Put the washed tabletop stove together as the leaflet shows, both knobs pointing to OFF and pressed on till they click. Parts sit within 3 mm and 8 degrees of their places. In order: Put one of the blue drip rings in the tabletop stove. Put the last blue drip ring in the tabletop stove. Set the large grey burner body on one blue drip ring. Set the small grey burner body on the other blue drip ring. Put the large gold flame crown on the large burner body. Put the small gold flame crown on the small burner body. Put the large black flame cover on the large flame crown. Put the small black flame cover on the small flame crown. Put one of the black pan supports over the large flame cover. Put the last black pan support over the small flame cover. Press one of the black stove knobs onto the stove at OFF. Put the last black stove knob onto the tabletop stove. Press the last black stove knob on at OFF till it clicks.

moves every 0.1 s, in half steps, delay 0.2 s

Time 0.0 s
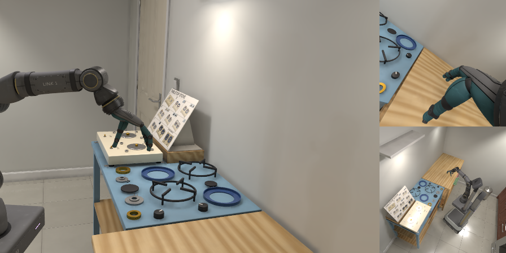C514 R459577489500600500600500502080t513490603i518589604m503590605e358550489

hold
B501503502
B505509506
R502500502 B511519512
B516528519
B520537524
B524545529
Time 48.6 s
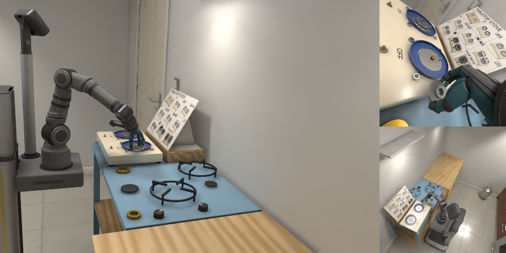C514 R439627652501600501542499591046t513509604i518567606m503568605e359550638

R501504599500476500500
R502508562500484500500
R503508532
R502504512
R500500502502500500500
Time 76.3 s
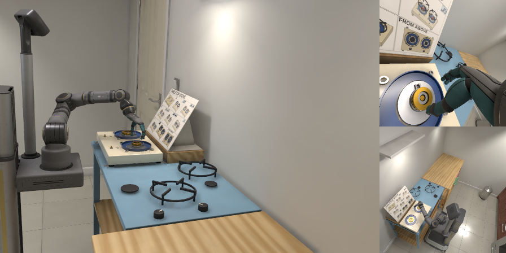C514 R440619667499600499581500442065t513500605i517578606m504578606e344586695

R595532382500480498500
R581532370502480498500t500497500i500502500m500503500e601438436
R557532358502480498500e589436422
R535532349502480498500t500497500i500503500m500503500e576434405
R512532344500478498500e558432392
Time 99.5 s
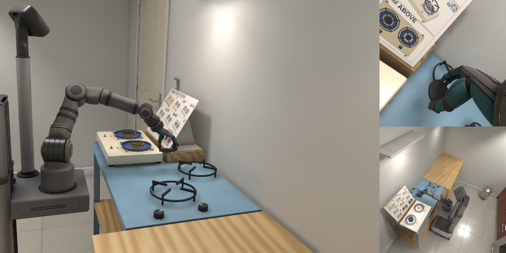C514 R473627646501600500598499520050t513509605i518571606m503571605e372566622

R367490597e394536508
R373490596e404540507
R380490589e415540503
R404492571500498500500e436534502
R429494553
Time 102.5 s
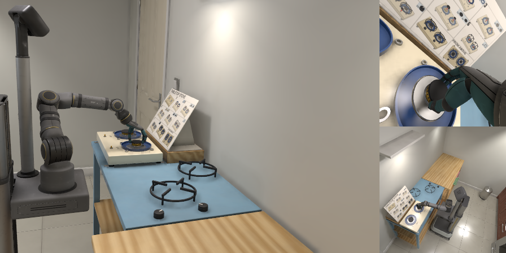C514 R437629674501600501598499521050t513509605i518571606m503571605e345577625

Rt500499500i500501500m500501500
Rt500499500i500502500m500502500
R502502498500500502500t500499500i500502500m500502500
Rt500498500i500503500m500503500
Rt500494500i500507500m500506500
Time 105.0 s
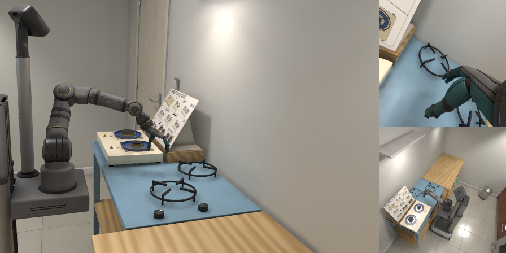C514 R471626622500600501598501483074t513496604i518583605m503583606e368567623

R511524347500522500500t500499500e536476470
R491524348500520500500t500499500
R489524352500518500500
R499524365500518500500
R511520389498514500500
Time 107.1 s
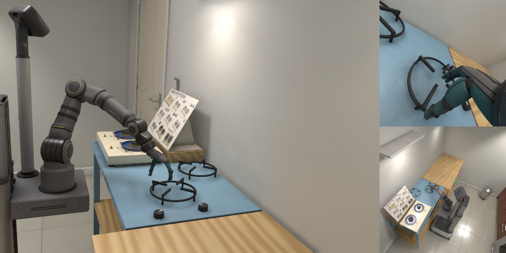C514 R476634575500600500592500461077t512494604i517585605m503583605e383559610

Rt500496499m501462464
Rm502478468
hold
hold
Rm500499495
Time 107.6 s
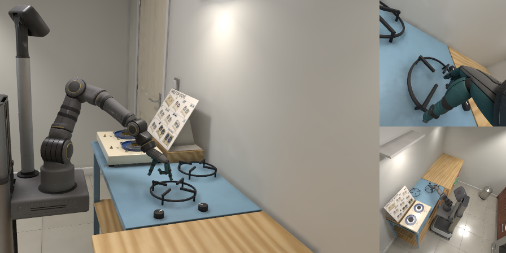C514 R476634575500600500592500461060t512490603i513588604m505537567e383559610

R502502500m500500496
R502516502
R502530502
R500538502
R500536502
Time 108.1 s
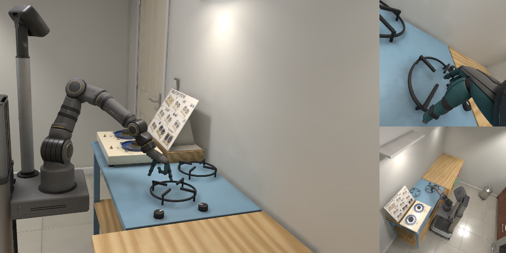C514 R476636575500600500592500461060t512490603i513588604m505537562e384559610

R500526500
R502516500
hold
hold
hold
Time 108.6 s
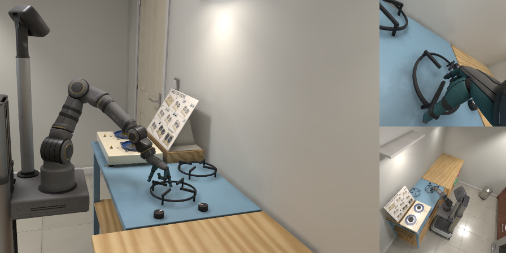C514 R476642575500600500592500461060t512490603i513588604m505537562e386559609

Rt500502501i499498501
Rt500504501i499496501
Rt500505501i499496501
Rt500505501i500494501
Ri500494500
Rt500503500
Rt500499500i500497500
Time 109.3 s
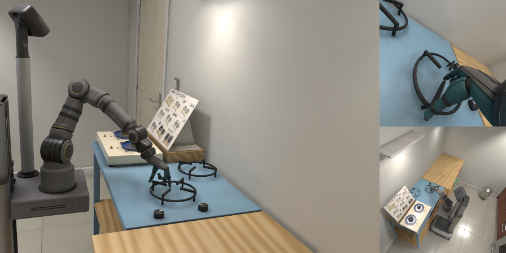C514 R476642575500600500592500461052t512495604i513582606m505537562e386559609

Rt500497499i500495500
Ri500495500
Ri500496500
Rt500504501i500498500
Rt500509502i500494501m500500497
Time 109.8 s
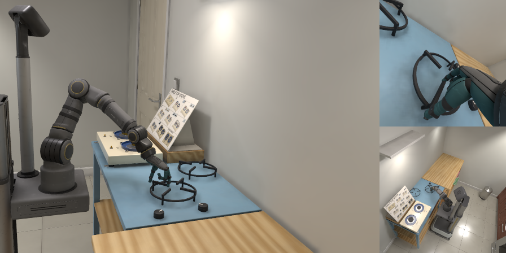C514 R476642575500600500592500461050t512493604i513575605m505537562e387559609

Rt500510502i500493501
Rt500508501i500492500
Rm500500497
Ri501492500
Rm500500497
Rm500500497
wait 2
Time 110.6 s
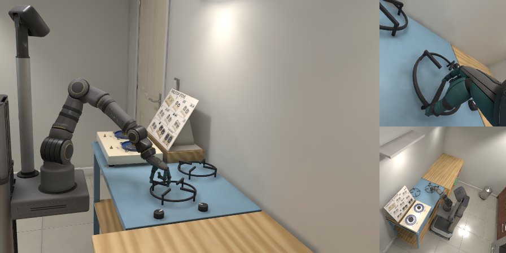C514 R476642575500600500592500461044t512499605i513575605m505537557e386559609

Rt501514501i501484500m500501499
Rt501526500i502473497
Rt501531498i502468494m500500499
Rt501531498m500500499
Ri503468494
Rm500500499
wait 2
R500482498
R500460500
R500424500
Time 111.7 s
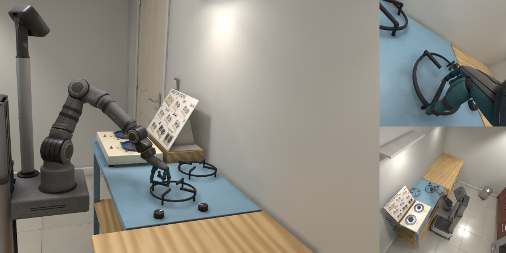C514 R476642575500600500592500461042t512500605i513573606m505537553e386559609

R501394504
R498364512500498500500
R494352527500494500500e455506521
R490352550500484498500e454504517
R491364574500474498500e459502508
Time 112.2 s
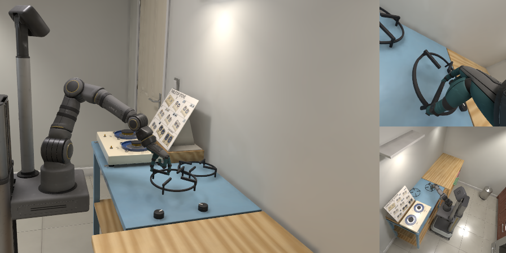C514 R476623576499600500592501461042t512500605i513573606m505537553e379559612

R500386603500468498500e470500503
R509410624500466500500
R513434640500466500500
R509452648500466498500
R491464651500466498500t503531498
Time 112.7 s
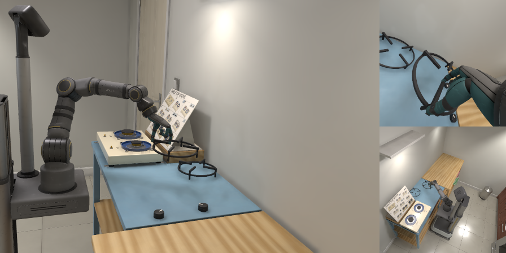C514 R476598595500600500598500480042t512500605i513573606m505537553e373559613

R470468650502464498500
R450470645502464498500
R436472639502462498500
R423474633502460498500
R415474628502460498500
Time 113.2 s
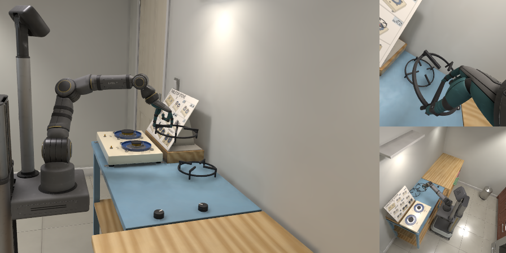C514 R471591627500600500600500505042t513500605i513573606m505537553e368561615

R405476622502458500500
R398478615500458500500
R391478610500456500500e450504488
R389478606502454500500e453504487
R391478610502454498500
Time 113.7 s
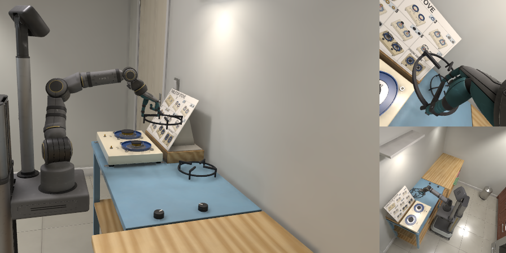C514 R452587654501600500594499534042t513500605i513573606m505537553e357561613

R398478615502454498500
R405478622502456500500
R412480625502456500500
R417490628502458500500
R420506628502460500500
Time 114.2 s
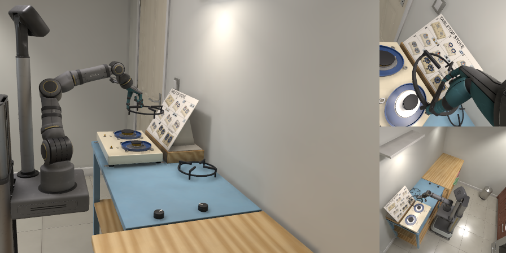C514 R430583678501600500578499563042t513500605i513573606m505537553e354562613

R425536621504462499500e510528541
R434568607504464499500
R450602583504466499500
R466626558502468500500
R484638531502472500500
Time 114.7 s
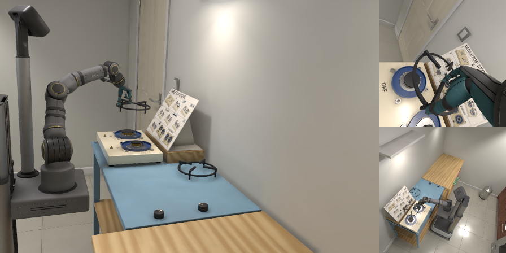C514 R414589704502600501557499582042t513500605i513573606m505537553e356567621

R496636513502476500500e488508504
R502612502504482499500e492506503
R504582497502488500500e496504503
R503546495
hold
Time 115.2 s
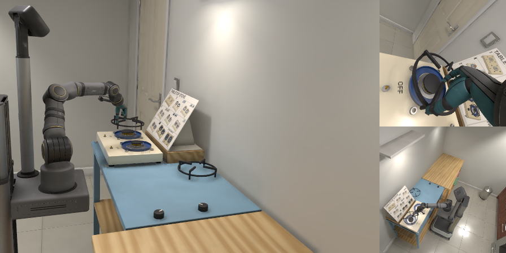C514 R410616710501600501541498591042t513500605i513573606m505537553e354569622

R504504497502500500500
hold
hold
hold
hold
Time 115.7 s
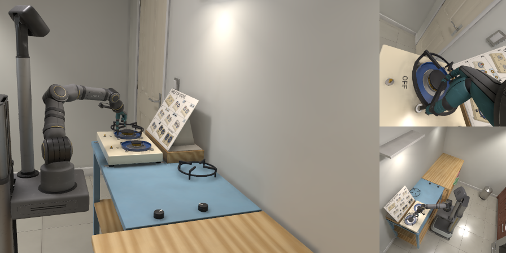C514 R411620710501600502539498592042t513500605i513573606m505537553e354569622

hold
R502494498
hold
hold
hold
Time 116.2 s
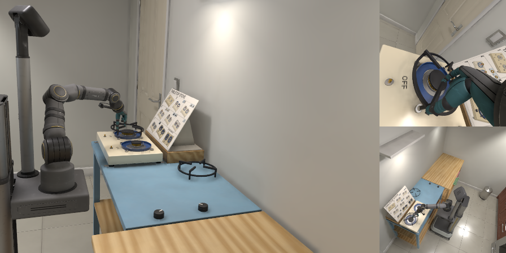C514 R411620710501600502539498592042t513500605i513573606m505537553e354569622

R502508500503500493500
R502520502504498489500
R502524502
R502522500
R502518498504500497500
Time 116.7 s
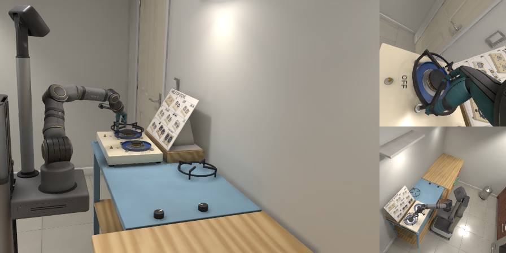C514 R411622710504600502539496592042t513500605i513573606m505537553e353569622

R502516498
hold
hold
hold
hold
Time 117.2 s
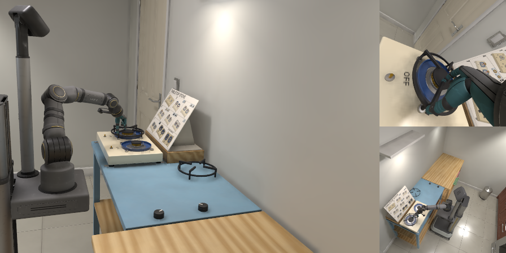C514 R411626710506600504538494592042t513500605i513573606m505537553e353569622

R502500498500500500500t500516501i501484499
Rt500499500i500499500
Ri500501500
R502498500t500499500i500501500
Rt500499500i500501500
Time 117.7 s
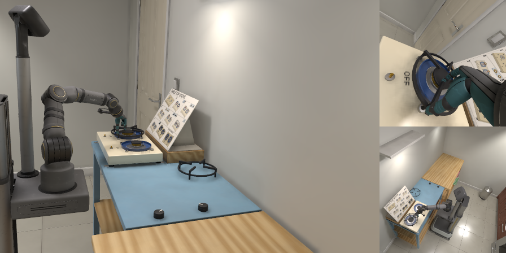C514 R411626710506600503538495592046t513497605i513576606m505537553e353569622

Rt500498500i500502500
Rt500494499i500513499m500499503
Rt500494498m500500505
Rm500500505
Ri500502499m500500505
Rm500500504
Rm500500503
